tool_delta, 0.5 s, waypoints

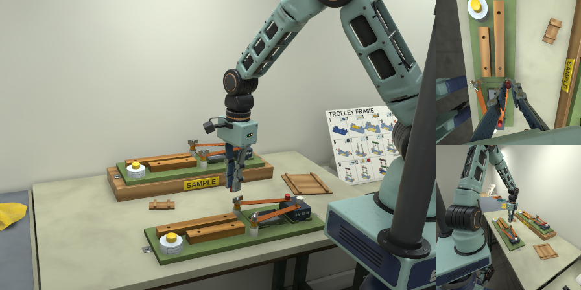R 64 503 1064, -1 100 1, -63 -1 77, 14. Base. Camera 627, 1 35 94, 100 -4 0

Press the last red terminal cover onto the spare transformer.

R377399486501500500494 B500500500
